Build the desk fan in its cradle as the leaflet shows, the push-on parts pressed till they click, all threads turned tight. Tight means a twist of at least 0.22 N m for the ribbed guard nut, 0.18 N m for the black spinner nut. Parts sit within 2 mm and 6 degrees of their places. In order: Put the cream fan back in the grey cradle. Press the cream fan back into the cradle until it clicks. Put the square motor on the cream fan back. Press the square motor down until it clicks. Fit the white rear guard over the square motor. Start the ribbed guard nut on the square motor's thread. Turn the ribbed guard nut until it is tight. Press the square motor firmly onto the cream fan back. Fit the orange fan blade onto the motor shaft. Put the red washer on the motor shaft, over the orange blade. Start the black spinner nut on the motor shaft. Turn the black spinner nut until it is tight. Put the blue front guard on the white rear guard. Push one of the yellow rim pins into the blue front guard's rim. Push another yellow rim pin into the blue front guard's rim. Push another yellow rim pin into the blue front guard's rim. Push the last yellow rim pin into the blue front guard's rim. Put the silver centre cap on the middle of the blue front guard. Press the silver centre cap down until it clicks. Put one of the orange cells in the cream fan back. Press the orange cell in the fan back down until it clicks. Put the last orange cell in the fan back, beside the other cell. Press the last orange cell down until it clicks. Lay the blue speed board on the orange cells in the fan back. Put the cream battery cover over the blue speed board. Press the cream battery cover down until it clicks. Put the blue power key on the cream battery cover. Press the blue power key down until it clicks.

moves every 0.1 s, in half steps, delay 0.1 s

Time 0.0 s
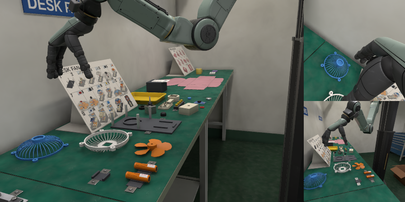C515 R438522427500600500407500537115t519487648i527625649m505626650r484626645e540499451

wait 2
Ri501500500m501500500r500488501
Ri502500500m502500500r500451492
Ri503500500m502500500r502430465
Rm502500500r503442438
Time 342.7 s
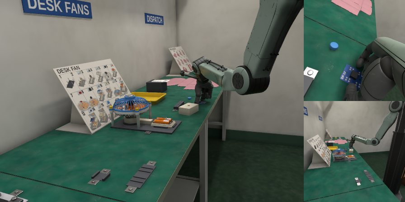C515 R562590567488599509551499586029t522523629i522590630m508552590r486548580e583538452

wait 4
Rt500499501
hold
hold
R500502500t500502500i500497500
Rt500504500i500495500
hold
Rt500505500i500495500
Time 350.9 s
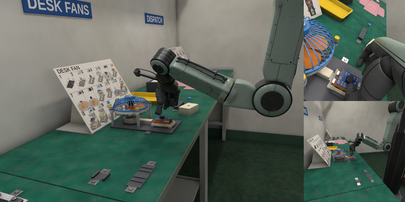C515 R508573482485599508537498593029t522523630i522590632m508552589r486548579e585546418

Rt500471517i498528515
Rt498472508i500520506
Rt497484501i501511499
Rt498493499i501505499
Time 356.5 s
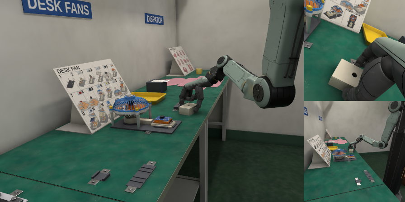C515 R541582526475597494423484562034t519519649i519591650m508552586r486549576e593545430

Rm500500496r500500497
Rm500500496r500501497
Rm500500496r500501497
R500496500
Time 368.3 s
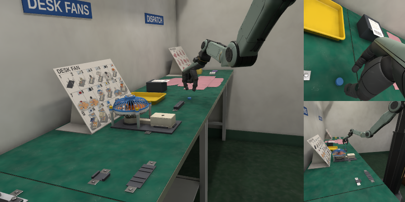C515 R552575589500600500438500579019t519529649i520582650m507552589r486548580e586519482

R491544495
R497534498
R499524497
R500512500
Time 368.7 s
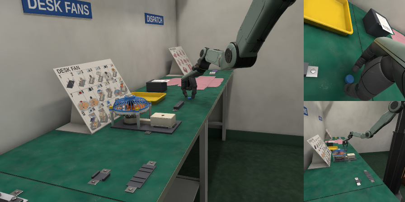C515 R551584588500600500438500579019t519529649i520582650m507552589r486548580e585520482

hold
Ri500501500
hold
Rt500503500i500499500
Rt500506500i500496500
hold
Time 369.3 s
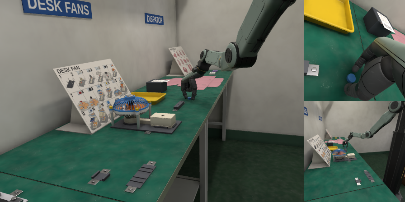C515 R551584588500600500438500579017t520531649i520582650m507552589r486548580e585520482

Rt500506500i500495500
Rt500505500i500495500
Rt500505500i500495500
Rt500505500i501495500
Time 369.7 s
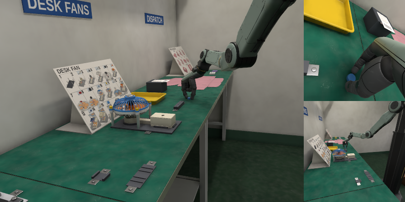C515 R551584588500600500438500579008t520538649i521577650m507552589r486548580e585520482

Rt500503500i501495500
Rt500504499i500496499
Rt501508497i501493497m501500496r500500497
Ri501493497r500500496
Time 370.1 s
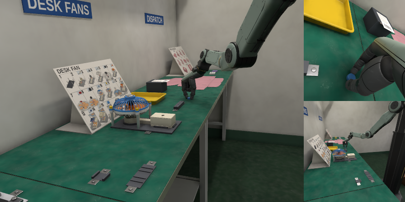C515 R551584588500600500438500579005t520539649i521575650m508553589r486548579e585520482

Rt500510497i501492498m500500496
Rt501509498m500500496r500500497
Rm500500496r500500497
Rm500500496r500500497
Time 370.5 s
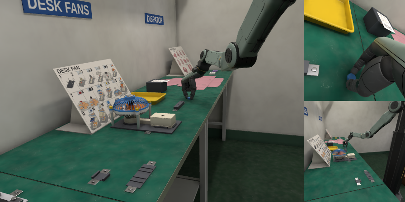C515 R551584588500600500438500579005t519540649i521574650m508553583r486548574e585520482

R500498500i501492498m500500496r500501497
R500484500m500500496r500501497
R497468493
R488460469500496500500m500501497r500501497
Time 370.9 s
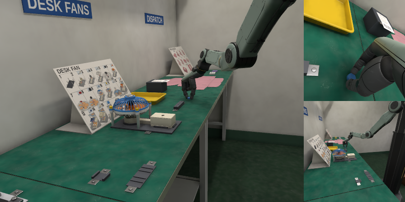C515 R551581587500600500438500579005t519540649i521575650m508553578r486549571e585520481

R478464444500492500500
R468474422500490500500
R463484407497488501500r500502499
R460490401497486501500
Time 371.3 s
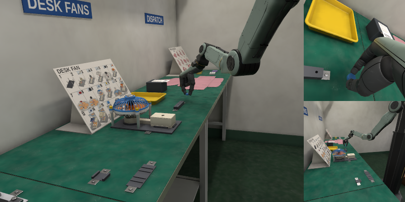C515 R545575574500600501434499575005t519540649i521575650m508554576r486550568e584530468

R460490403498486499500
R462490402498486499500
R462490402497486501500
R459490402497486501500
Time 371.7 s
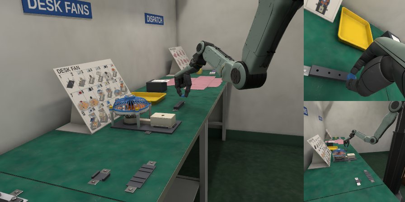C515 R537572553500600501426499568005t519540649i521575650m508554576r486552568e584538453

R459490402497486501500
R462490402497486501500
R462488402497486501500
R459488402498486499500
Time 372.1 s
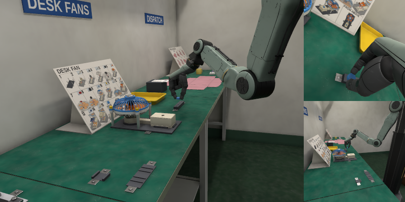C515 R528570531500600501420499560005t519540649i521575650m508554576r486552568e585543440

R460490401498484499500
R460490401497486501500
R459488402497486501500
R460488403497486501500
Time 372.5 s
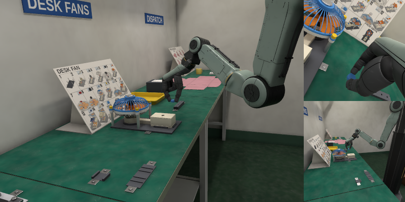C515 R518566507500600501413500550005t519540649i521575650m508554576r486552568e586545428

R460490403497486501500
R460492403497486501500
R464496410497486501500
R474516435497490501500
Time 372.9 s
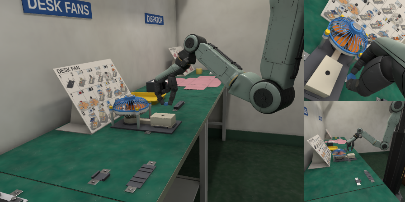C515 R510564486500600501409500541005t519540649i521575650m508554576r486552568e589546420

R486534466
R494528487
hold
R500500500500498500500
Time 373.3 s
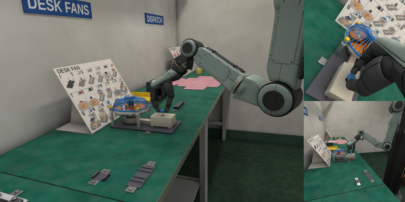C515 R508570481500600500408500539005t519540649i521575650m508554576r486552568e592546417

hold
hold
R500506500500500504500
R500512500499502506500
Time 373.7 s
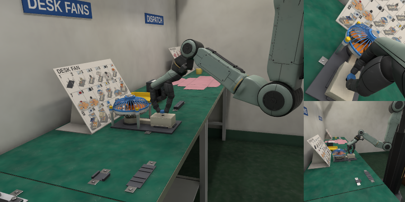C515 R508570482499600500408499538005t519540649i521575650m508554576r486552568e592546417

R501512498
R501510498502500501500
hold
hold
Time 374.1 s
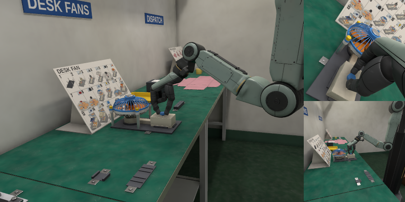C515 R508572481498600500408498539005t519540649i521574650m508554576r486552568e594546415

hold
Rt501504499i500496499
Rt500501500i500500501
Rt500499500i500501500
hold
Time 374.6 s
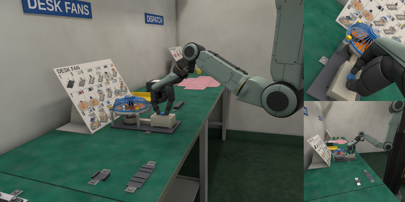C515 R508572481498600500408498539006t519540649i521576651m508554576r486552568e594546416

Rt500499500i500501499
Rt500498500
Rt500494500i499505500m500500501r500500501
Rt500489500i499506500m500501504r500498505
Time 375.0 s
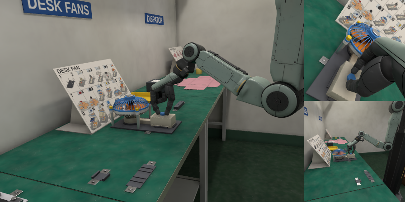C515 R508572481498600500408498539009t519538649i521578650m508554576r486552568e593546416

Rt500489500i499504500m500500506r500497508
Rt500490500m500496507r500497508
Rm500498507r500499506
Rm500500506r500500504
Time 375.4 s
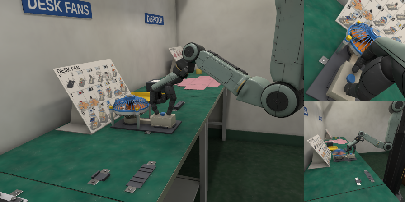C515 R508572481498600500408498539019t519528648i520582650m508551583r486548576e593546416

Rm499502504
Rt500499500m499500503
Rm500500502
Rt500500501
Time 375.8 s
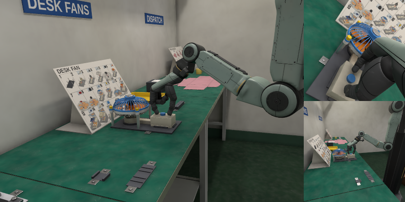C515 R508572481498600500408498539021t519527648i520582650m508552589r486549579e593546416

R500492500500498500500t500501501
R497474501500494500500
R493470500500488500500t500502500
R488484500500476500500t500502500
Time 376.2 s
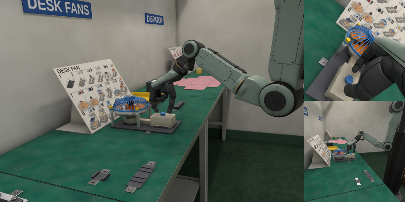C515 R507567481498600500405498532019t519529649i520582650m508552589r486549579e592546418

R487496499499468497500
R487500499499468497500
R486500501500468500500t500501500
R484500500500468500500
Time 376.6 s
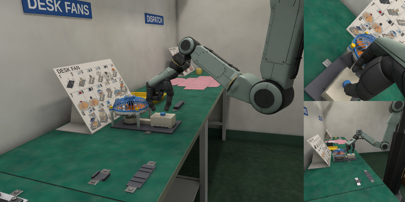C515 R504567481499600500401499510018t520530649i520582650m508552589r486549579e587546424

R487500499499470497500
R489500498499474497500
R491500499500482500500
R496498500500492500500
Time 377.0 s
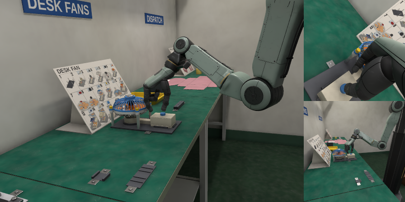C515 R501567481500600500400500490018t520530649i520582650m508552589r486549579e582545429

hold
hold
hold
R500510500
R498520499
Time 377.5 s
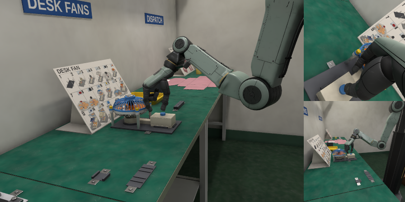C515 R502567481500600500400500490018t520530649i520582650m508552589r486549579e582544429

R498522499
R500520500
R500526500
R500534500
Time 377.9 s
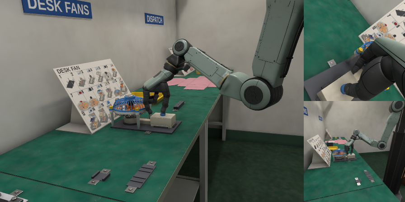C515 R502570481501600501400501490018t520530649i520582650m508552589r486549579e582544429

hold
R499534497
Rt498500500
hold
